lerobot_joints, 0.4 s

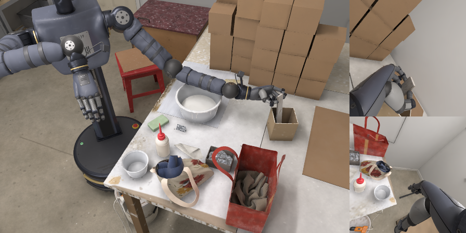R joints 109 19 -88 101 -107 89 -99, 534 3 312, 0 0 -100, 100 0 0, 96, tips 15 -12 123, 21 106 124, 4 106 125, -13 107 122, -28 104 102. L joints 37 30 18 49 -64 -21 163, 674 721 168, 96 27 -4, 27 -96 -1, 16, tips 18 -25 107, 17 -68 108, 6 -45 63, -10 -43 56, -22 -42 51. Torso joints 651. Camera 1335 23 1023, -65 22 -73, 37 93 -5
{"right_j1.pos": 108.9, "right_j2.pos": 19.2, "right_j3.pos": -87.8, "right_j4.pos": 100.5, "right_j5.pos": -107.5, "right_j6.pos": 89.3, "right_j7.pos": -98.9, "right_grip.pos": 100, "right_thumb_x.pos": 14.9, "right_thumb_y.pos": -12.0, "right_thumb_z.pos": 123.1, "right_index_x.pos": 21.1, "right_index_y.pos": 105.6, "right_index_z.pos": 124.2, "right_middle_x.pos": 3.9, "right_middle_y.pos": 106.3, "right_middle_z.pos": 125.3, "right_ring_x.pos": -12.6, "right_ring_y.pos": 106.7, "right_ring_z.pos": 121.6, "right_little_x.pos": -28.2, "right_little_y.pos": 104.3, "right_little_z.pos": 102.2, "left_j1.pos": 37.1, "left_j2.pos": 30.3, "left_j3.pos": 18.4, "left_j4.pos": 48.6, "left_j5.pos": -64.1, "left_j6.pos": -20.7, "left_j7.pos": 163.0, "left_grip.pos": 17, "left_thumb_x.pos": 17.7, "left_thumb_y.pos": -25.2, "left_thumb_z.pos": 106.6, "left_index_x.pos": 17.5, "left_index_y.pos": -68.3, "left_index_z.pos": 108.3, "left_middle_x.pos": 6.2, "left_middle_y.pos": -44.8, "left_middle_z.pos": 62.9, "left_ring_x.pos": -10.4, "left_ring_y.pos": -43.0, "left_ring_z.pos": 55.6, "left_little_x.pos": -22.0, "left_little_y.pos": -41.6, "left_little_z.pos": 50.8, "t1.pos": 650.8}

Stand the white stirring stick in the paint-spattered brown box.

{"right_j1.pos": 108.9, "right_j2.pos": 19.2, "right_j3.pos": -87.8, "right_j4.pos": 100.6, "right_j5.pos": -107.5, "right_j6.pos": 89.3, "right_j7.pos": -98.9, "right_grip.pos": 100, "right_thumb_x.pos": 14.9, "right_thumb_y.pos": -12.0, "right_thumb_z.pos": 123.1, "right_index_x.pos": 21.1, "right_index_y.pos": 105.6, "right_index_z.pos": 124.3, "right_middle_x.pos": 3.9, "right_middle_y.pos": 106.3, "right_middle_z.pos": 125.3, "right_ring_x.pos": -12.6, "right_ring_y.pos": 106.7, "right_ring_z.pos": 121.6, "right_little_x.pos": -28.2, "right_little_y.pos": 104.3, "right_little_z.pos": 102.2, "left_j1.pos": 37.0, "left_j2.pos": 30.3, "left_j3.pos": 18.4, "left_j4.pos": 48.6, "left_j5.pos": -64.1, "left_j6.pos": -20.7, "left_j7.pos": 163.0, "left_grip.pos": 33, "left_thumb_x.pos": 15.5, "left_thumb_y.pos": -13.4, "left_thumb_z.pos": 109.1, "left_index_x.pos": 15.3, "left_index_y.pos": -80.0, "left_index_z.pos": 109.3, "left_middle_x.pos": 6.2, "left_middle_y.pos": -43.3, "left_middle_z.pos": 68.4, "left_ring_x.pos": -10.4, "left_ring_y.pos": -41.0, "left_ring_z.pos": 59.5, "left_little_x.pos": -22.0, "left_little_y.pos": -40.6, "left_little_z.pos": 53.8, "t1.pos": 650.8}
